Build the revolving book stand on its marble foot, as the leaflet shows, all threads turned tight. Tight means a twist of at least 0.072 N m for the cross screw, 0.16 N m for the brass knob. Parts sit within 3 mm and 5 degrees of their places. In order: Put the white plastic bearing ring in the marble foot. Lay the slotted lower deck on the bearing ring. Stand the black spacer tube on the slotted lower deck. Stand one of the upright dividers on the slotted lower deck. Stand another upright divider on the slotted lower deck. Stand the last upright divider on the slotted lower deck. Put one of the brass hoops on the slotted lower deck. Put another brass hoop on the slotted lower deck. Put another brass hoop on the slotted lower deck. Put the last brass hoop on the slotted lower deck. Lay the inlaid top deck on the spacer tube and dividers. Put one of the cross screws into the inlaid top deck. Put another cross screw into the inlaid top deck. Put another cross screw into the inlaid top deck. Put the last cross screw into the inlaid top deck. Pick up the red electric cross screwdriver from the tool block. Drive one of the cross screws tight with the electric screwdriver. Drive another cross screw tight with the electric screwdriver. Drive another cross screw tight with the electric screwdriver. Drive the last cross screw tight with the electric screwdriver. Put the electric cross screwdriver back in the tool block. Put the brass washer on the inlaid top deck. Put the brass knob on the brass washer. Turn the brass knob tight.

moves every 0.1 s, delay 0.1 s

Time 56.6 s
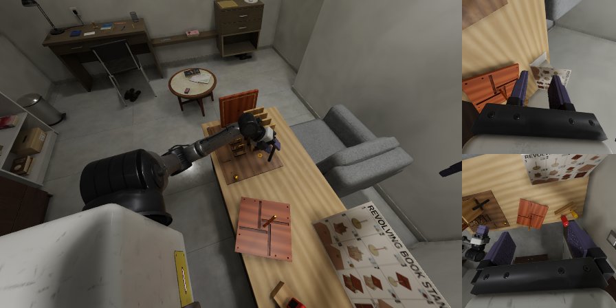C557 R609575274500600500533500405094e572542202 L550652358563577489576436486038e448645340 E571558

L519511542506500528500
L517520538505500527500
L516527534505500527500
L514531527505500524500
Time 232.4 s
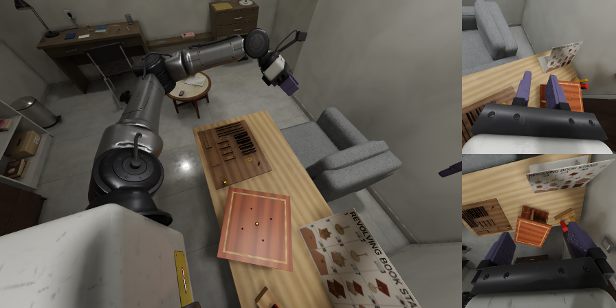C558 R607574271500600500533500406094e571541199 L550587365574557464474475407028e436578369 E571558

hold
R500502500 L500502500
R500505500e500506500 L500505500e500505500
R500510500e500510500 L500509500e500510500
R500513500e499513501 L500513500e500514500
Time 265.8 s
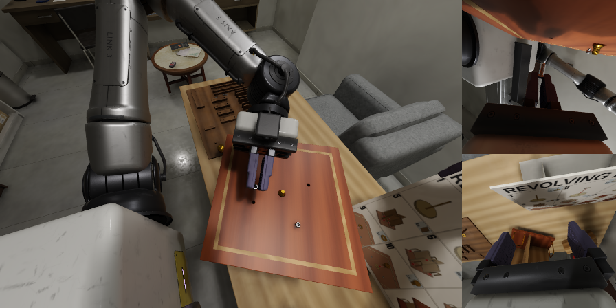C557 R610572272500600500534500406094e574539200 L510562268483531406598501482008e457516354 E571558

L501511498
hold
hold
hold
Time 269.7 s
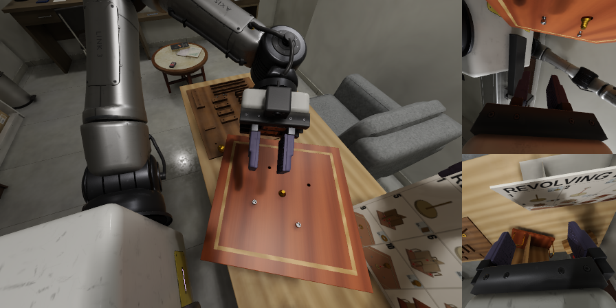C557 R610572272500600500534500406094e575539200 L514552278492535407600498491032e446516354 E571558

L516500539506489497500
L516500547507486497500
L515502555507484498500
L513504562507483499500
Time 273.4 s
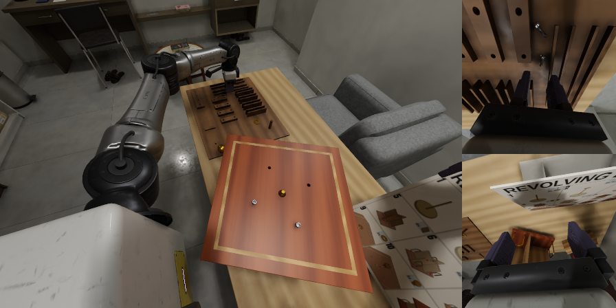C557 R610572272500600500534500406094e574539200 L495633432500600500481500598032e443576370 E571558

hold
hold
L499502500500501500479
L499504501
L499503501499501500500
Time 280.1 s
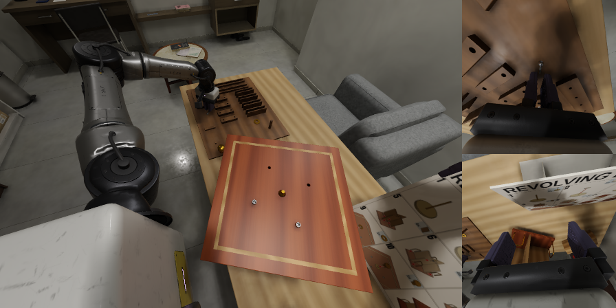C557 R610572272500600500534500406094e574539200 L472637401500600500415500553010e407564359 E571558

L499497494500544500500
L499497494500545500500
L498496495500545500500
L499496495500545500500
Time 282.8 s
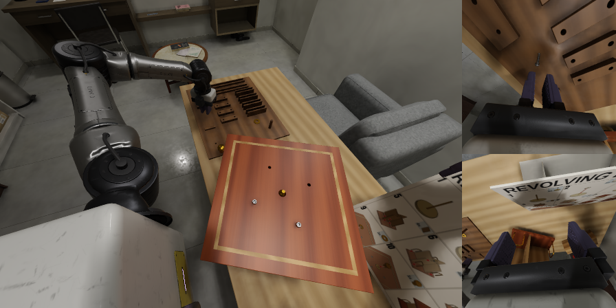C557 R610572272500600500534500406094e574539200 L470633391500600500594500466016e401561355 E571558

L496515501500498500500
L498513500
L499512500
L500511500
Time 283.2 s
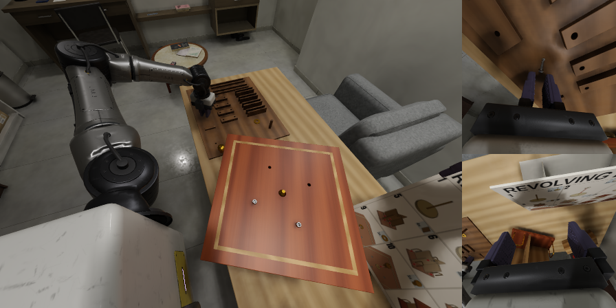C558 R608569272500600500532500405094e572537200 L469637393500600500594500466016e402559359 E571558

hold
L500502500
hold
L500500500500500500483
hold
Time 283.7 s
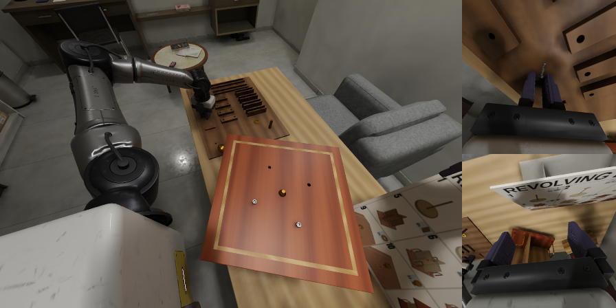C557 R610572272500600500534500406094e574539200 L468641391500600500595500468016e402562356 E571558

hold
hold
hold
hold
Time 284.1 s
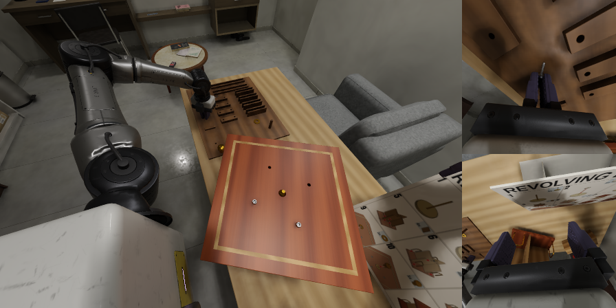C557 R610572272500600500534500406094e574539200 L468641391500600500595500468008e402562356 E571558

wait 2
L500486499
L502470497e490500494
L505457489498499500500e490497493
L511450480496498500500e493497495
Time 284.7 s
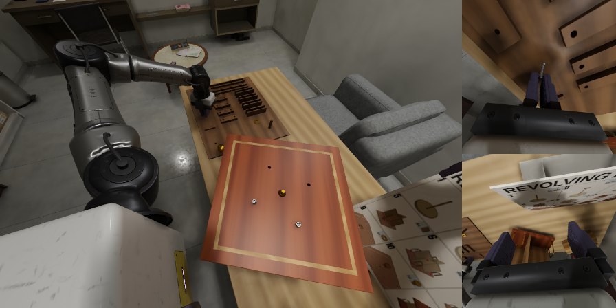C557 R610572272500600500534500406094e574539200 L469633390500600500595500468008e399561354 E571558

L516452469495499500500
L521455462495499500500
L523459457494498500500
L525460455494498500500
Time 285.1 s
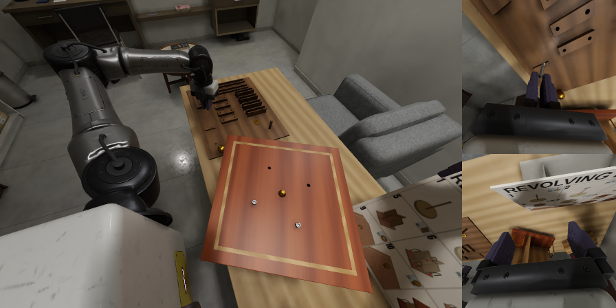C558 R609573269500600500530500405094e571540197 L479614377500600493594497467008e401562357 E571558

L526462455493498500500
L527463455492498500500e524510515
L528463454492498500500e529510517
L529464453492497500500
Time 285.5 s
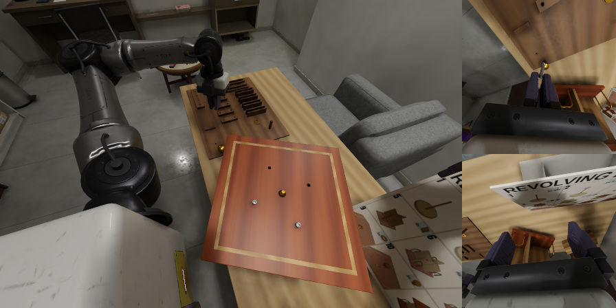C558 R609573269500600500530500405094e571540198 L490597357501599484595494470008e411565363 E571558

L529465453491497500500
L529466453490497500500
L530467452489497500500
L531468451488497501500
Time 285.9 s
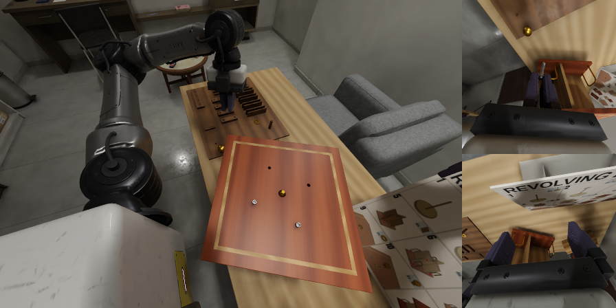C558 R609573269500600500530500405094e571540198 L502582337502596472597491476008e430567370 E571558

L532470449486496501500
L532472448484496501500
L533475447481495501500e552499502
L534478446479494502500e549498499
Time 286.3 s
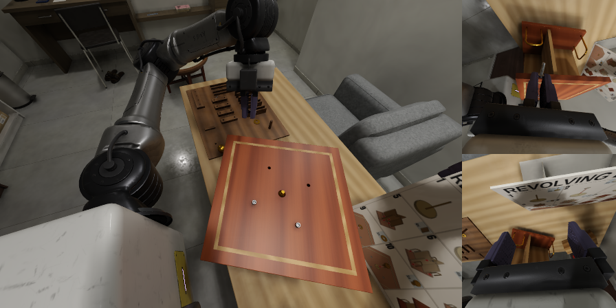C558 R609573269500600500530500405094e571540197 L515569315502588453598488483008e455568373 E571558

L535481445476494503500e546502497
L536485444473494503500e542506495
L534491446471493504500e536513495
L530497452472494505500
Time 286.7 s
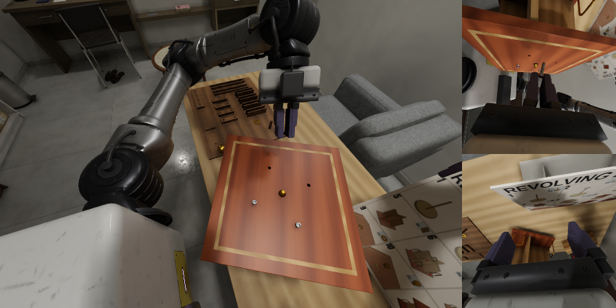C558 R609573269500600500530500405094e571540198 L529561291503567425599490495008e473570370 E571558

L525505462474495505500
L519512473478496504500
L511515484483497504500
L506516492489498503500
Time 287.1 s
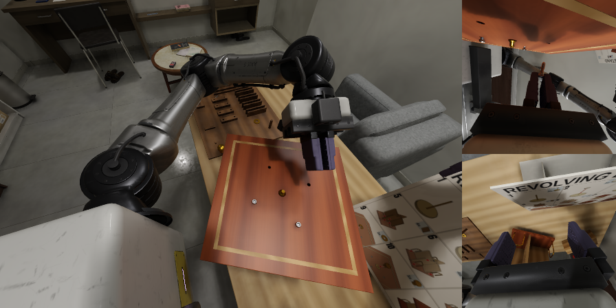C557 R610571272500600500534500406094e574539200 L538562278508538408600498507008e476578367 E571558

L502510497494499501500
hold
hold
hold
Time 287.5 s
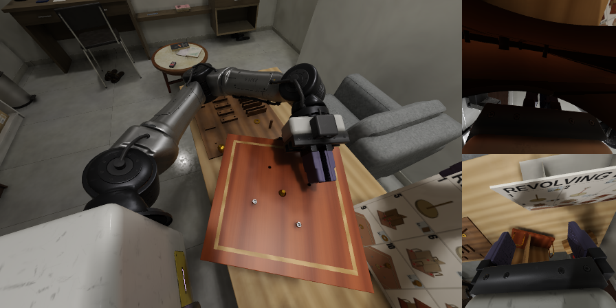C558 R608569272500600500532500405094e572537200 L538564277507531405600500507008e476579369 E571558

hold
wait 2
L500502500
L500504500
L500506500
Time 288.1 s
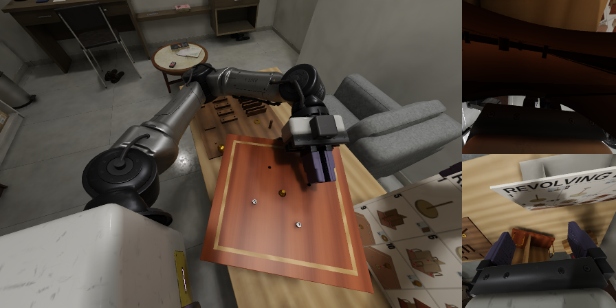C557 R610572272500600500534500406094e574539200 L539567276508531405600500509008e475581367 E571558

L500506500
L499505500
L499504500
hold
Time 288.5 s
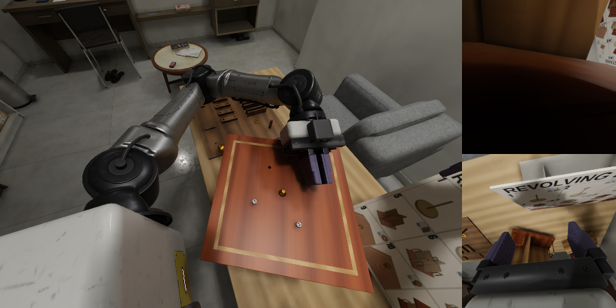C557 R610572272500600500534500406094e574539200 L539569276508531405600500509008e474582367 E571558

hold
L500500500500500500510
hold
hold
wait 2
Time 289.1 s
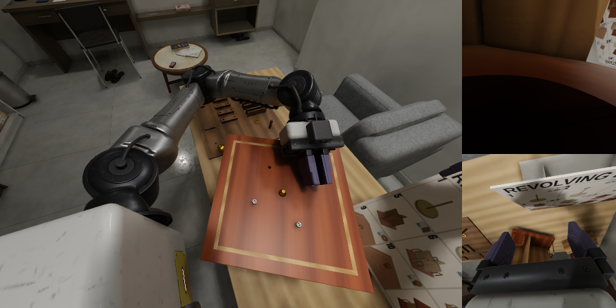C557 R610572272500600500534500406094e574539200 L539569276508531405600500509018e474583367 E571558

hold
L500488508501500502500
L499477518502499504512
L495475534506497508500
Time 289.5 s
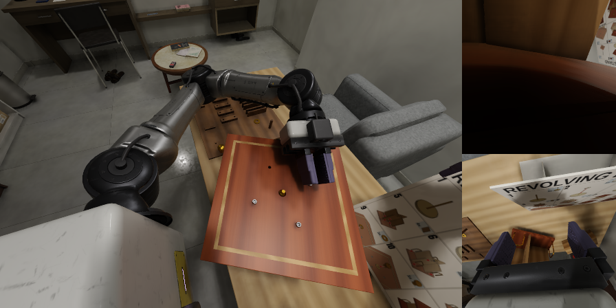C557 R610572272500600500534500406094e574539200 L539565279508532405600502509022e474580368 E571558

L490480548509495513500e472476508
L486490557509494515500
L484499560509493515500
L484505561510493515500
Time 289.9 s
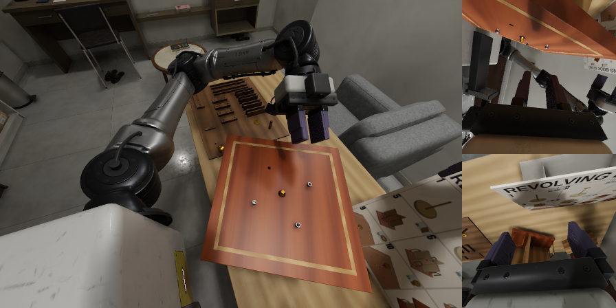C558 R609573269500600500530500405094e571540197 L534561299505544410597519515030e463574372 E571558

L483509561510492515500
L482513561511491515500
L482516560511491515500
L482518559511490515500
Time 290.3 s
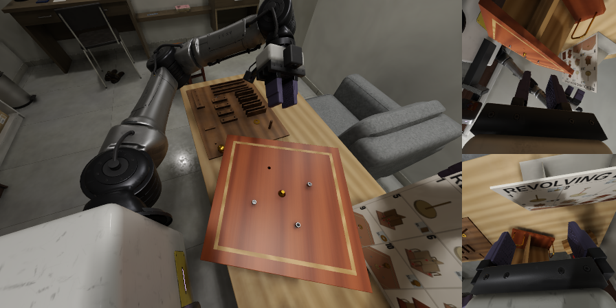C558 R609573269500600500530500405094e571540197 L527564326505558419588535531030e450571373 E571558

L481521559512488516500
L480524558513487516500
L480526558513486515500
L480528557513485514500
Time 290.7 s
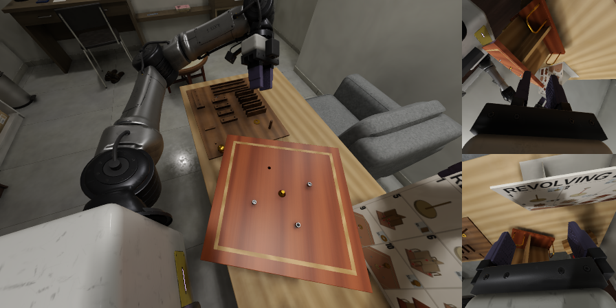C558 R609573269500600500530500405094e571540197 L520573351504572431571546553030e442570372 E571558

L480529556514484514500
L480531555514484514500
L480532555514483513500
L480534554514483511500
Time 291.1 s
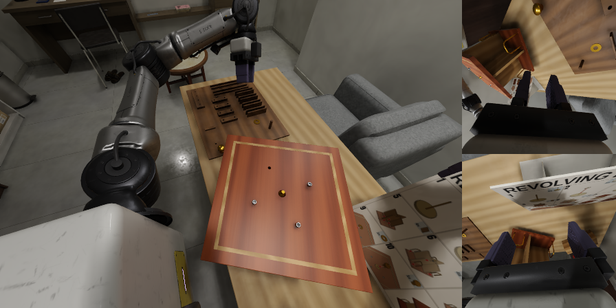C558 R609573269500600500530500405094e571540197 L511586375503585447546546576030e437570371 E571558

L480535553514482510500
L481536552514482509500
L481538552514482509500
L481539551514482507500
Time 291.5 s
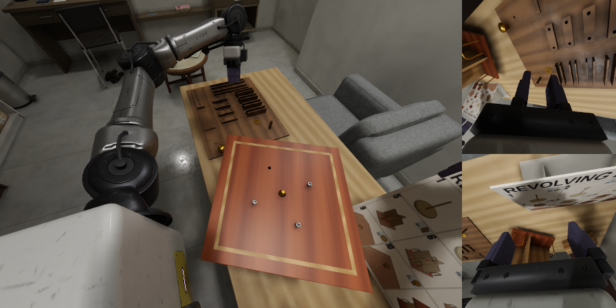C558 R609573269500600500530500405094e571540197 L503601398502594466517533593030e435571371 E571558

L481540549514481506500
L481542547514481505500
L483543544514482505500
L486541536513484504500
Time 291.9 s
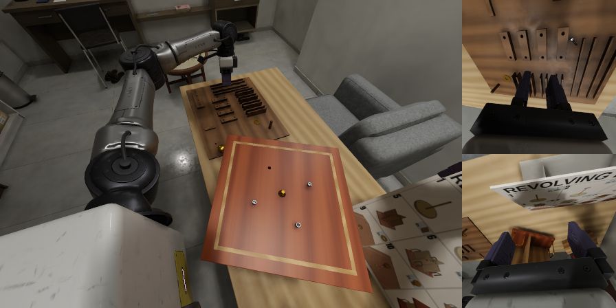C558 R609573269500600500530500405094e571540197 L496618419501599485488515598030e435573371 E571558

L490537527511486502500
L494529516508490501500
L497522508506494501500
L499512504503497500500
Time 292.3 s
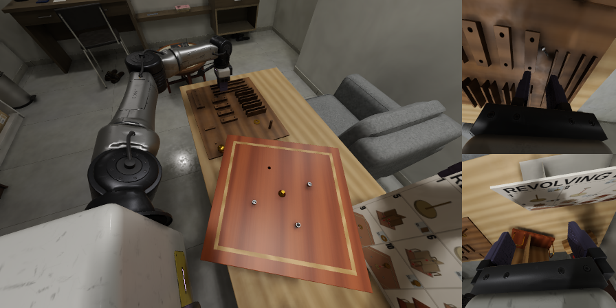C558 R609573269500600500530500405094e571540197 L492632429500600498470502595030e436575371 E571558

L500504501
hold
hold
hold
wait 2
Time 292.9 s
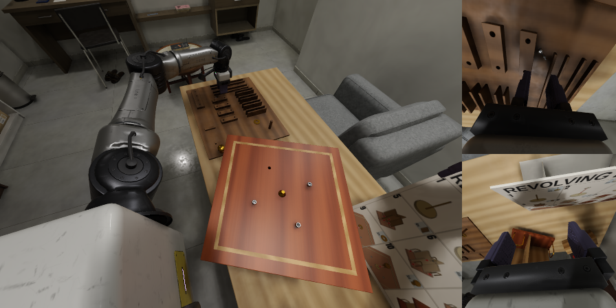C558 R609573269500600500530500405094e571540197 L492634430500600500468500595030e436575371 E571558

L501502500500500500470
L501504499
hold
L500502500
L500505501
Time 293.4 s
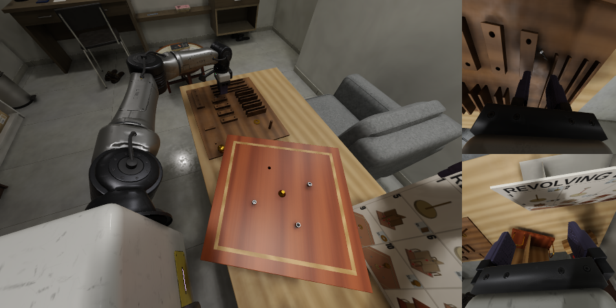C558 R609573269500600500530500405094e571540197 L492635430500600500468500595026e437575371 E571558

L500510500
L500513500
L500514500
L500513500
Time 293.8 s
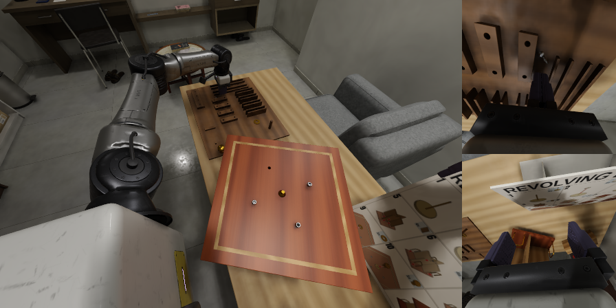C558 R609573269500600500530500405094e571540197 L492639430500600500468500595000e438577371 E571558

L500511500
L500507500
hold
L495500498
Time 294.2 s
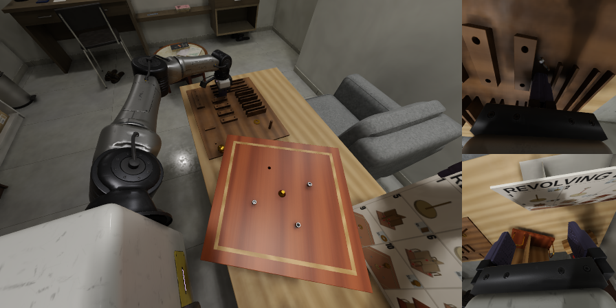C558 R609573269500600500530500405094e571540197 L492643430500600500468500595000e438578371 E571558

L490500496
L488500496
L488500496
L488500496
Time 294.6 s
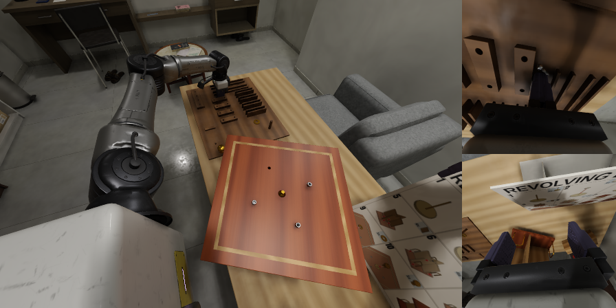C558 R609573269500600500530500405094e571540197 L488643428500600500468500595000e434575371 E571558

L488500496
L488500496
L488500496
L488500496
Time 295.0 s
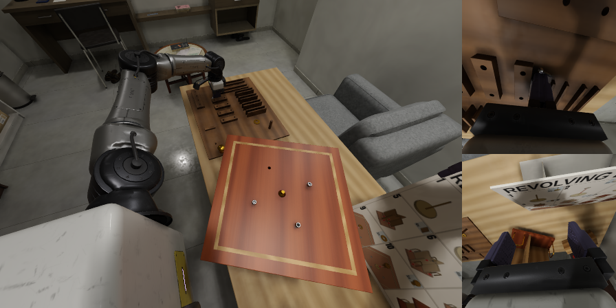C558 R609573269500600500530500405094e571540197 L483643427500600500468500595000e429572370 E571558

L488500496
L489500496
L490500496
L493500497
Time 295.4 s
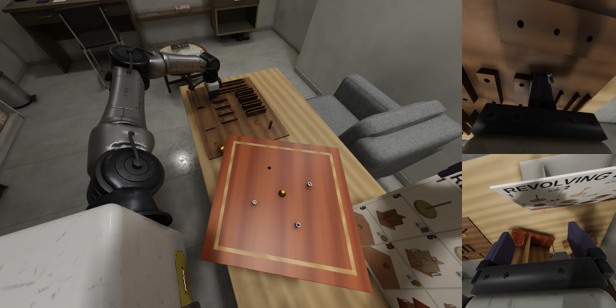C558 R609573269500600500530500405094e571540197 L478643425500600500468500595000e425569369 E571558

hold
hold
hold
hold
